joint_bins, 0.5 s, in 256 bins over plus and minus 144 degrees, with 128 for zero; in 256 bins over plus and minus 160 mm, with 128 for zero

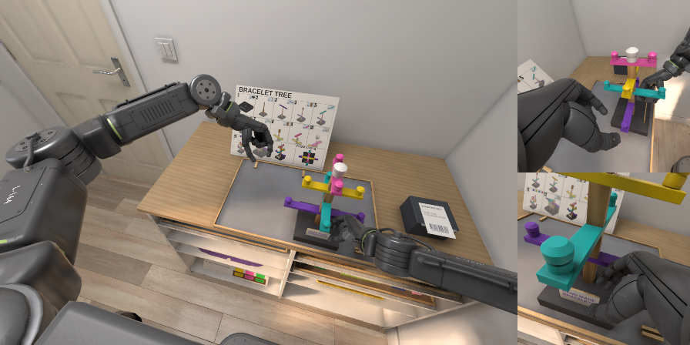R joints 64 55 -103 117 13 -42 114, 464 -113 98, 3 49 -87, 100 -9 -2, 27, tips 12 20 105, 20 59 105, 5 59 105, -8 34 55, -18 33 48. L joints 76 48 -74 90 115 -63 -7, 522 119 297, -38 -32 -87, -64 77 0, 18, tips 13 -18 105, 13 -61 105, 5 -37 62, -8 -34 55, -18 -33 50. Torso joints 805. Base. Camera 131 21 674, 65 17 -74, 26 -97 0

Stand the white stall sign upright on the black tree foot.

154 142 116 133 174 135 80 98 128 128 128 128 128 128 128 125 128 128 128 128 128 128 130 128 128 128 128 128 128 128 59 128 128 128 128 128 128 128 128 128 128 128 128 128 128 128 128 128 128 128
